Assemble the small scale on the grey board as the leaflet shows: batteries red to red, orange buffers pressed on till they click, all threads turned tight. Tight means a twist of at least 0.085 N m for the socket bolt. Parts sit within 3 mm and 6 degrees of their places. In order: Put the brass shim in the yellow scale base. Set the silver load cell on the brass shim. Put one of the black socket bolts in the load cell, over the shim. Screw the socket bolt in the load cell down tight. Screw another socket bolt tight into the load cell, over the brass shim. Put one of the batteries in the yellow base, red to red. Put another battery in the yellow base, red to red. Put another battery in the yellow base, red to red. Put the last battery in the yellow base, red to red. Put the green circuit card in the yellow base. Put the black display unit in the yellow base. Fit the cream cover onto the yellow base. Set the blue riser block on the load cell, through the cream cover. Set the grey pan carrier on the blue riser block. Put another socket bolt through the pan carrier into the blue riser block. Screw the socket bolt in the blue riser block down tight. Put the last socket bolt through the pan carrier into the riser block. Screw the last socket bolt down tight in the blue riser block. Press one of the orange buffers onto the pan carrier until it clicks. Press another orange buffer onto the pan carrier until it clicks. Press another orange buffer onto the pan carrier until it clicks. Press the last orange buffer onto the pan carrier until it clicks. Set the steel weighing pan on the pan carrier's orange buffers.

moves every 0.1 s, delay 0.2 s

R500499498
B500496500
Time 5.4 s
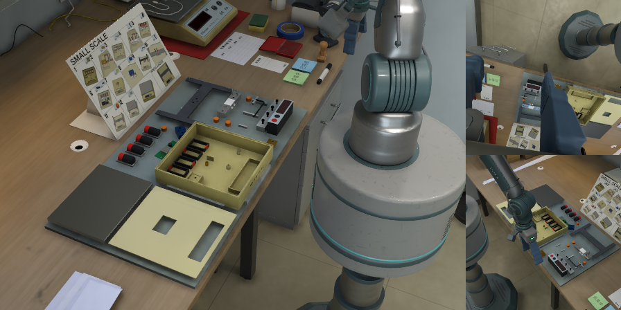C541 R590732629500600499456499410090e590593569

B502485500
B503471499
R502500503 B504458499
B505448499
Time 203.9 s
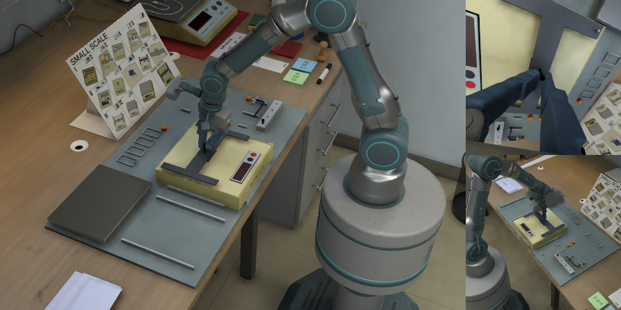C541 R484788589486599508411484542009e562659566

hold
hold
hold
R501504500
R501509500
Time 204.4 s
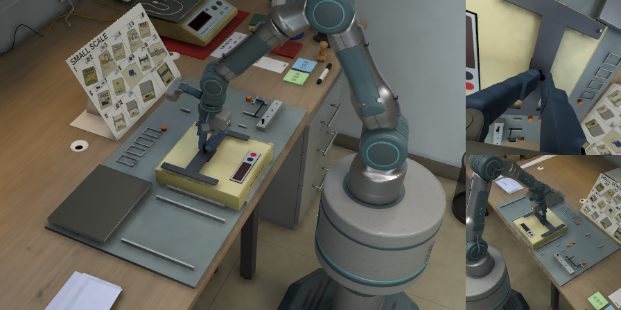C541 R484789589486599508411484542009e561660566

R501507500
R501501500500500500509
hold
hold
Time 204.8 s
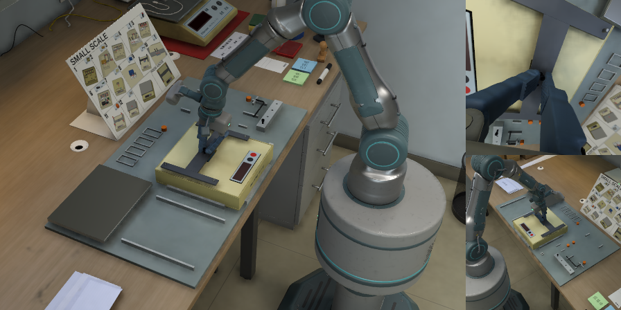C541 R484791589486599508411484542009e560660566

hold
hold
hold
R499497498498492496500
R497495497496482491500
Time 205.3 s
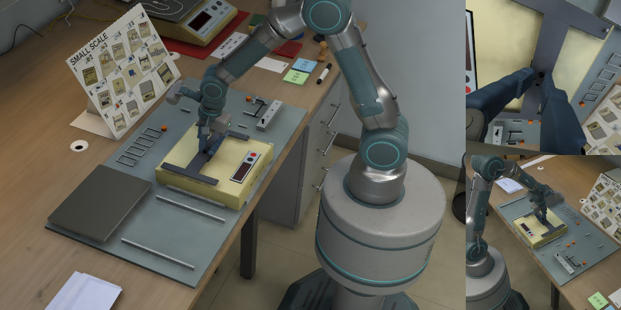C541 R484791589486599508411484542018e560660566

R497496496496467489500
R498497495498454490500
R500498494500447494500
R501498493500446498500
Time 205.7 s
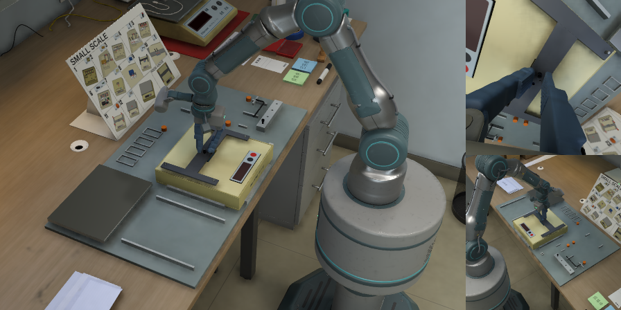C541 R483790587499600501400499498018e554664568

R503499494500446500500
R505499495500446500500
R506499497499446500500
R507499498499447500500
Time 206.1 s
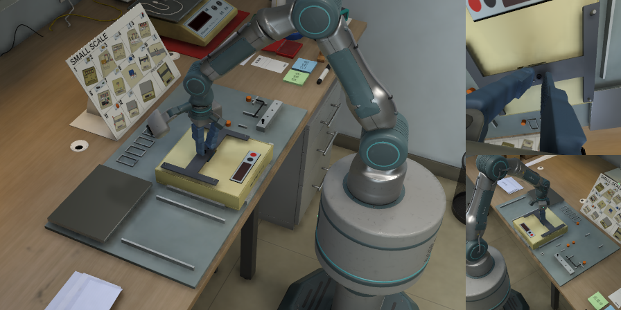C541 R484790585501600501433501426018e554663567

R507499500500447500500
R507498501500446500500
R507499503500446500500
R506499504500447500500
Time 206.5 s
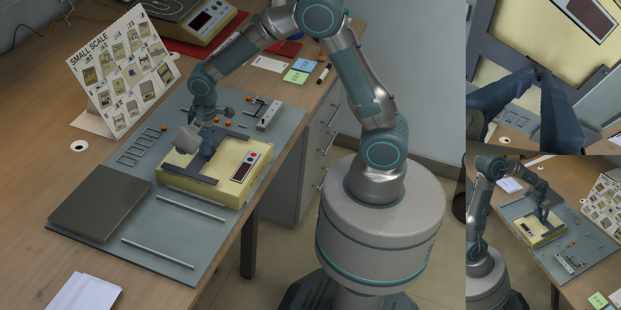C541 R486790584500600500506500400018e556662567

R505499505500447499500
R503499506500446499500
R502499508500446500500
R500499508500446500500
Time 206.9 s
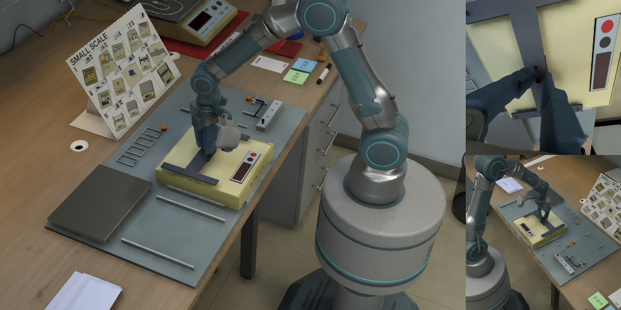C541 R488790586501600500576499435018e557662568

R498498507500446500500
R496499506501450500500
R498502504501469500500
R499504501
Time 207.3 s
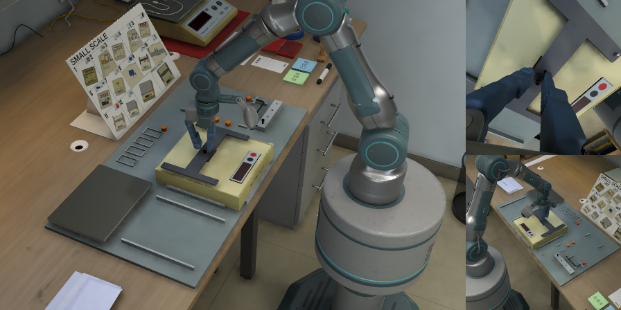C541 R487790589501600499600499499018e556663569

R500503500500499500500
hold
hold
R498499499
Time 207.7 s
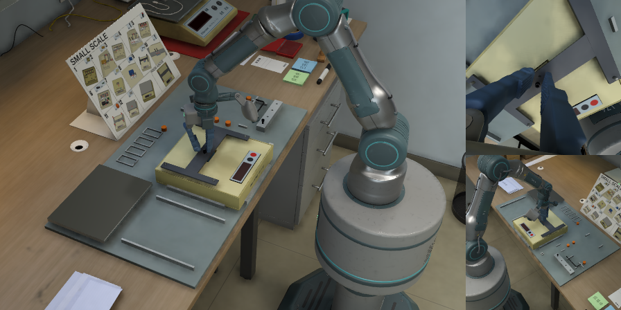C541 R486792590501600499598499518018e555664570

R495499498
R497499492
R499499486
R500499481
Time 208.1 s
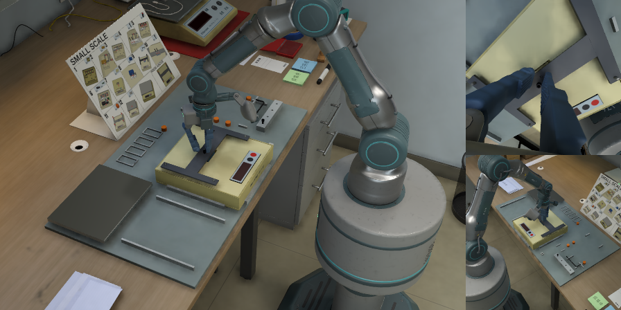C541 R486792590502600500598498517018e554664570

R501500479
R502499486
R503499497
R501498514
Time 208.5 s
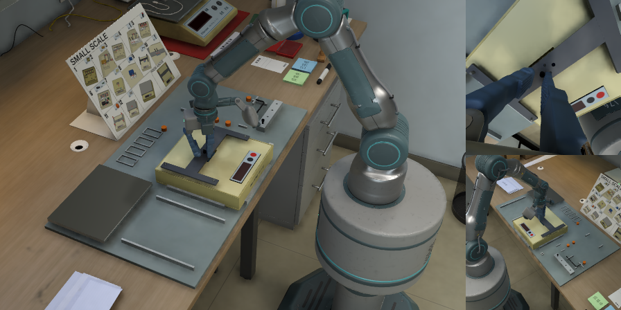C541 R487792583502600500598498517018e555663566

R499498525
R496499519
R494500505
R497499492
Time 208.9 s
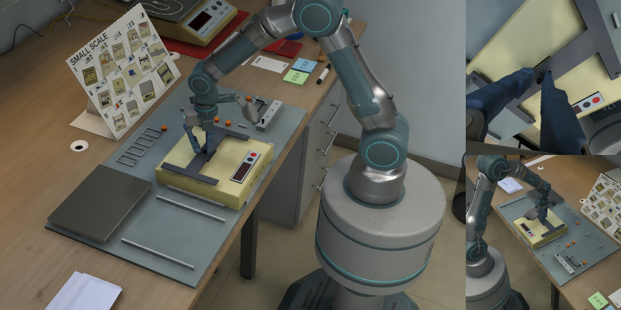C541 R486792589501600499599499517018e555663569

R499499485
R500499481
R501500480
R502499486
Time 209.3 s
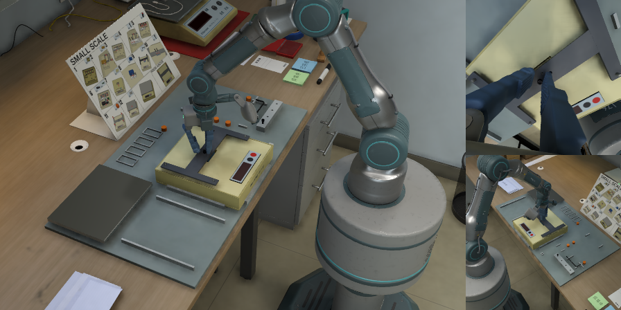C541 R486792586502600500598498517018e554664568

R504499496
R501498513
R498498524
R495499519
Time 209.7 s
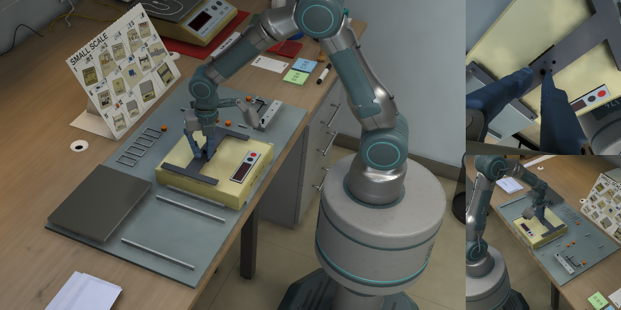C541 R487792585501600500598499517018e555663567

R495500506
R497499492
R499499485
R500499480
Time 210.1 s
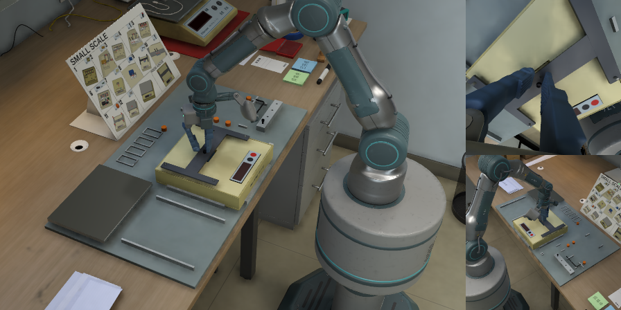C541 R486792589502600499598498517018e554664569

R501499479
R502499486
R504499497
R502499513
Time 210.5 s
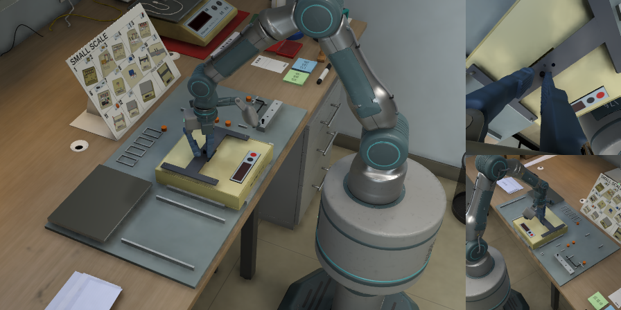C541 R487792583502600500599498517018e555663567

R498499524
R495499518
R494500506
R497499493
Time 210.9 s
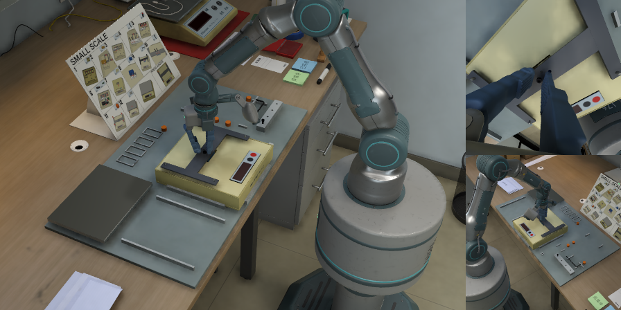C541 R486792590501600499599499517018e554664570

R499499486
R500499480
R501499478
R503499486
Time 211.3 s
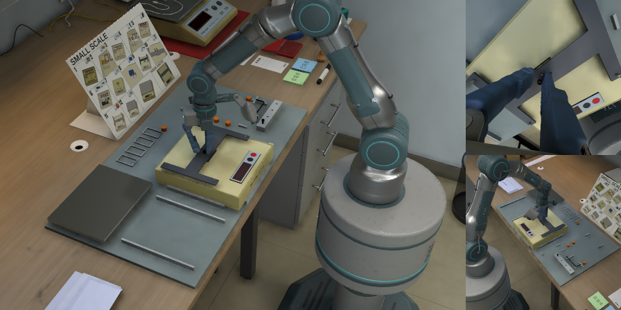C541 R486792586502600500598498517018e554664568

R504499497
R502499513
R498498524
R495499519
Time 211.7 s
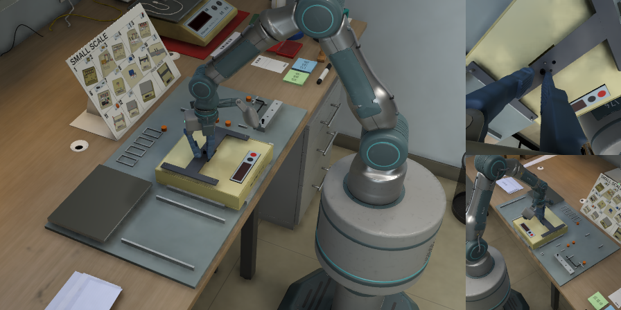C541 R487792584501600500598499517018e555663567

R494500506
R497499492
R499499485
R500499480
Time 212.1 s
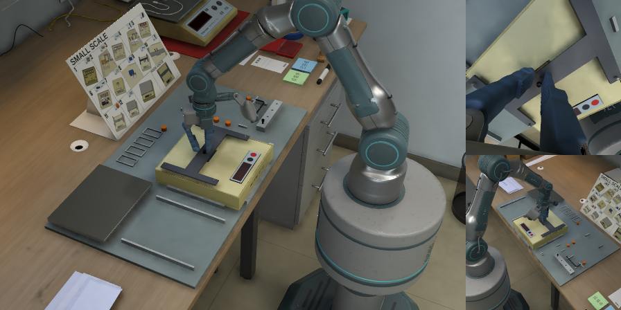C541 R486792589502600499598498517018e554664569

R501500479
R503499486
R504499497
R502498513
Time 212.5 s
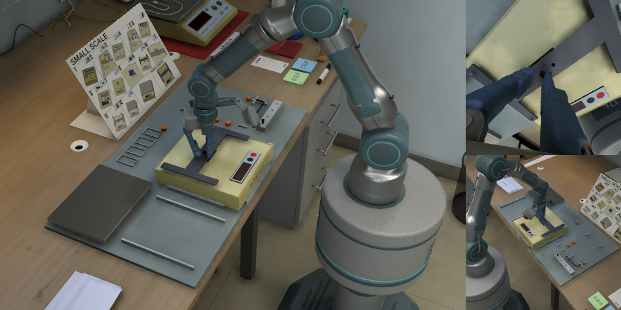C541 R487792583501600500599499517018e555663567

R498498524
R495500519
R494500505
R497498492
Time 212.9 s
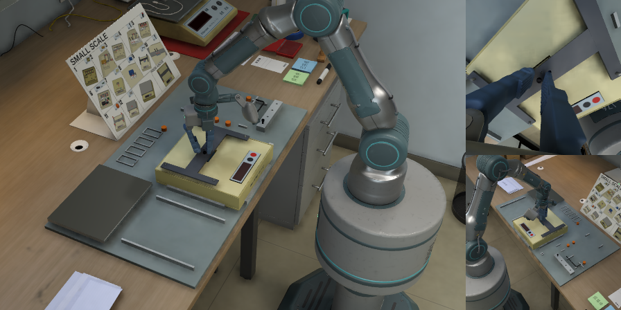C541 R486792590501600499599499517018e554664570

R499499485
R500499481
R501500479
R503499485
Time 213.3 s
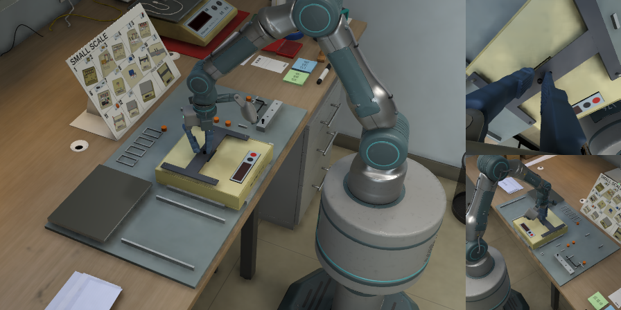C541 R486792586502600500598498517018e554664568

R505498492
R505491498
R502485501500499500500
R492487505500484500500
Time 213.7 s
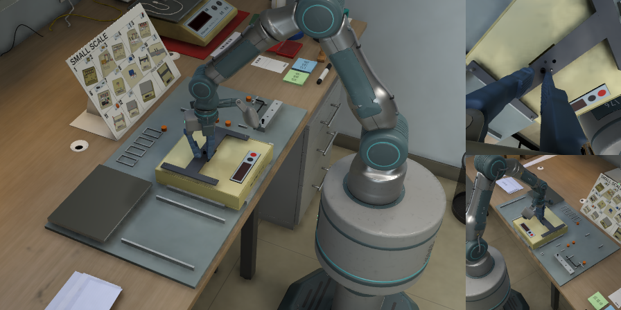C541 R487791583501600500598499517018e556663566

R485494508500467500482
R489500506500459500500
R498501500500457500500
R503500497500457501500
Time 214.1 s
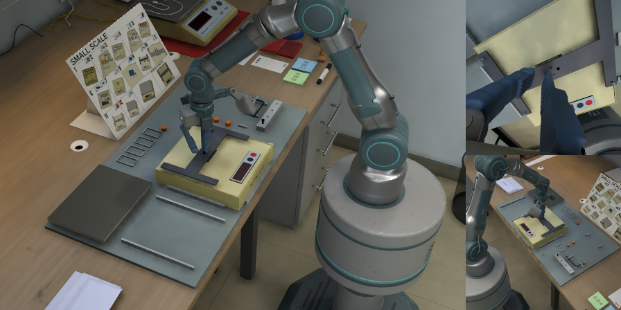C541 R483788585501600500584499554012e555663567

R504501498500461501500
R503506499500476500500
R502510500500491500500
R501509500
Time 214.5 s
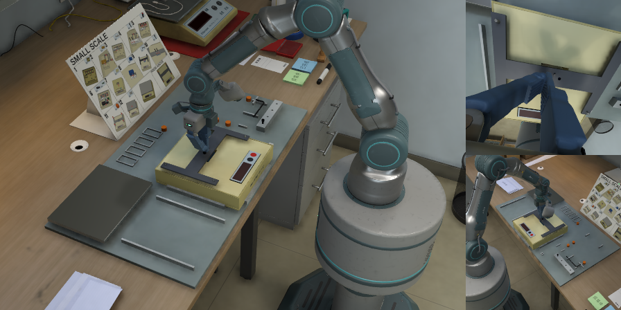C541 R484789584501600500545500589000e555663567

R501504500
R501503500
hold
hold
R501511500
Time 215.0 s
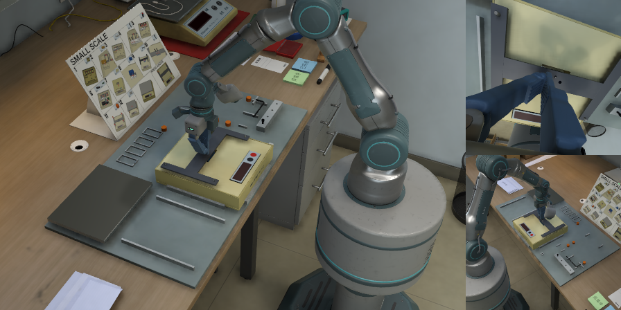C541 R484791584501600500544499590000e554664567

R501517500500504500500
R500518501500523500500
R498518502499545499500
R498518503498556499500
R499518504498557500500
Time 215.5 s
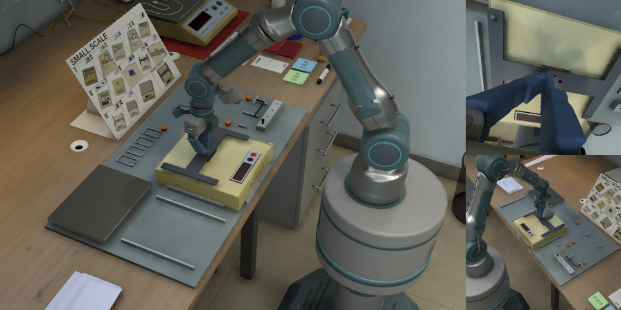C541 R483791584500600501556499583000e553664567

R500518504499557501500
R501518504499558500500
R501518505499558500500
R502518504499558500500
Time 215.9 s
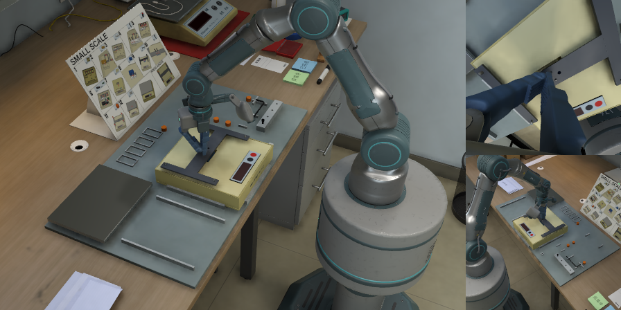C541 R482791586501600501600499506000e552665568

R503518504500558500500
R505518504500558500500
R506518503500558500500
R506518502500558500500
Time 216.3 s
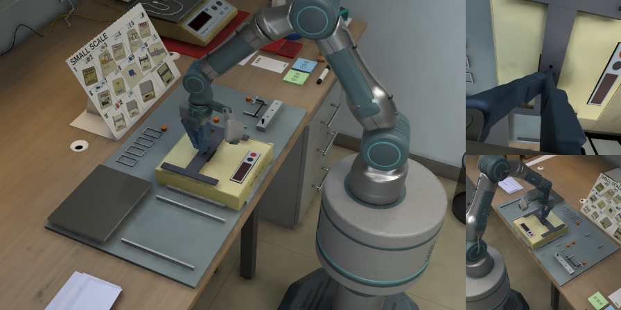C541 R483791588501600500571499430000e552665569

R507518501500558500500
R507518500501558500500
R507518499501558499500
R507518497500558499500
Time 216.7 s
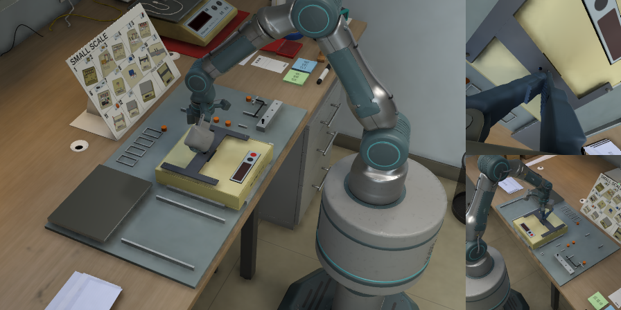C541 R484791589500600499506499400000e553664570

R507518496500558499500
R507518495501558499500
R506518494501557498500
R505518493500557498500
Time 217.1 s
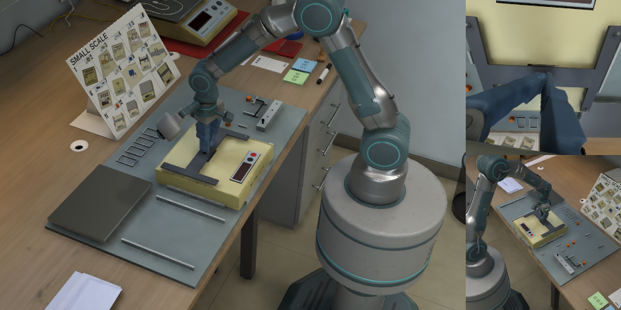C541 R486791588499600499422499437000e555663569

R503518492500558498500
R502518492500558498500
R500518491500558498500
R498518491499558499500
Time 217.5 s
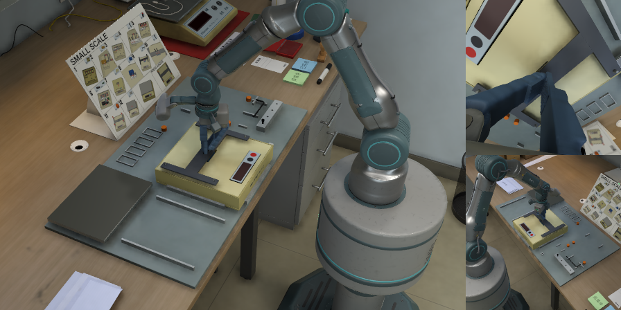C541 R487791587499600500401499515000e556663568

R496518492499558499500
R495518493499558498500
R493518495499557498500
R492518496499553499500
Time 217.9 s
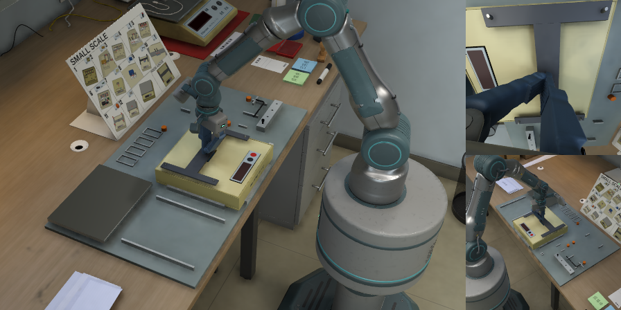C541 R487791585500600501445499584000e555663567

R493518498499534500500
R495517499498514500500
R496511499
R497505499
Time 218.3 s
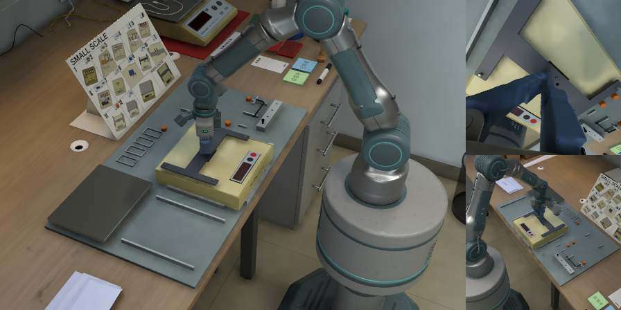C541 R486791584501600502503498600000e554664567

R497503500
hold
hold
hold
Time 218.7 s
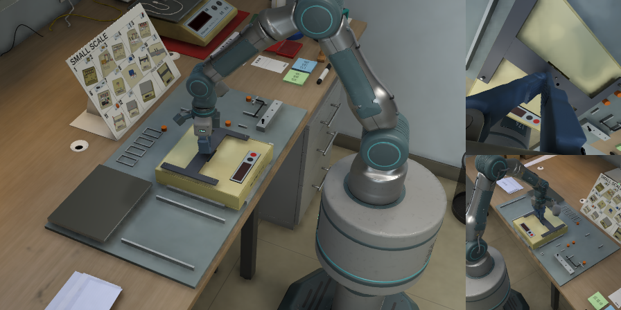C541 R485791584502600500504500600000e554664567

R501489501500499501500
R504475504500497501520
R515474518501490501500
R528485533503481500500
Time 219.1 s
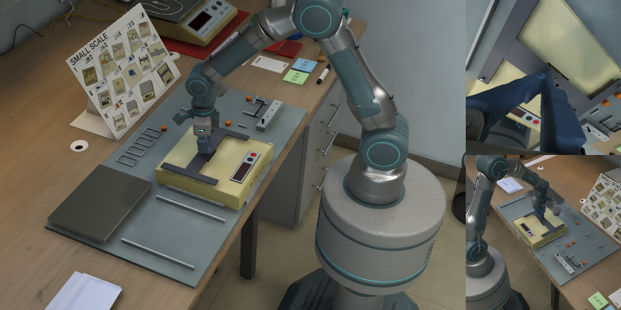C541 R485788585501600500503500600000e557662567

R534497542503476500500
R535504544503474501500
R536507545504474501500
R536508545504474501500
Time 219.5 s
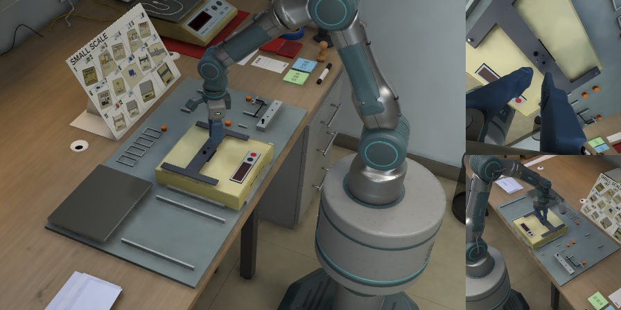C541 R496783599500600503475497597020e567658571

R536507545504475502500
R536507544504475502500
R536507544504474502500
R535508544503474502500
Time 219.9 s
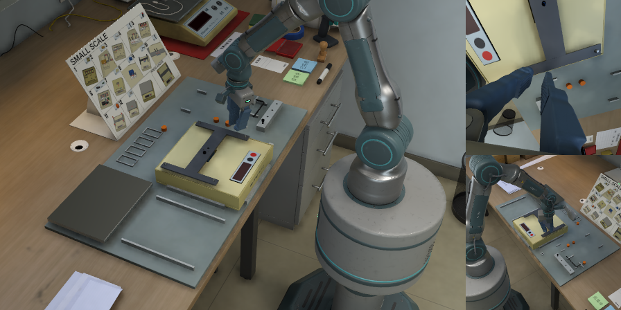C541 R511787618495600506440492580020e574657577

R535509543503475502500
R532512539503477502500
R522517526502485501500
R510520512501493500500
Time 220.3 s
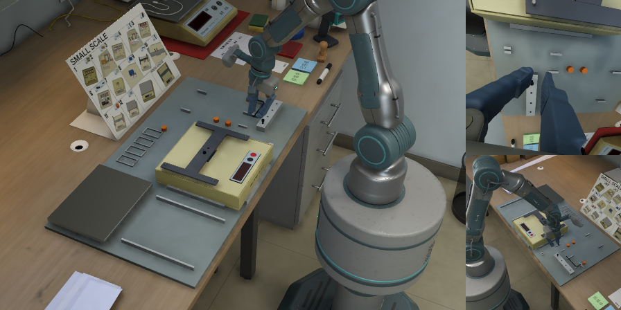C541 R525791636488599506415487552020e578657585

R503514503
hold
R501499498501500500500
hold
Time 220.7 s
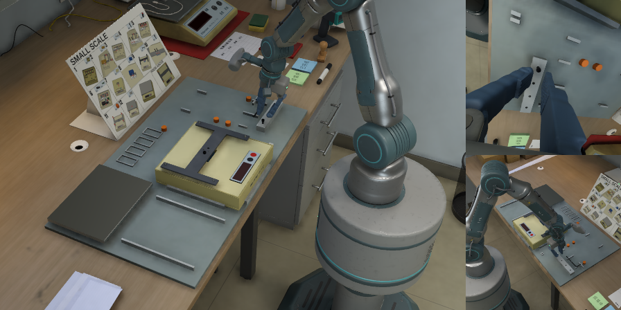C541 R529798642487599506410486542020e576660590

hold
hold
hold
R500499499
hold
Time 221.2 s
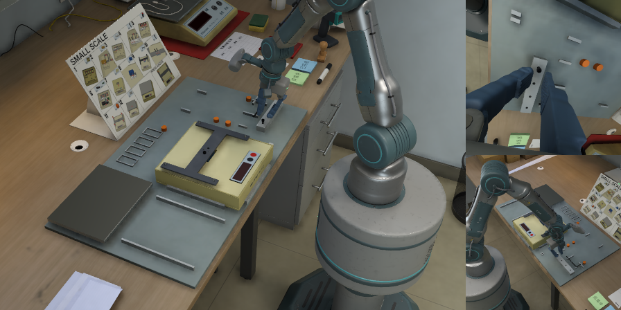C541 R529797641487599506410486542020e577660590

hold
R500499499
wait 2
R500506499
R500514499
R500517499
R501514498
R502508498
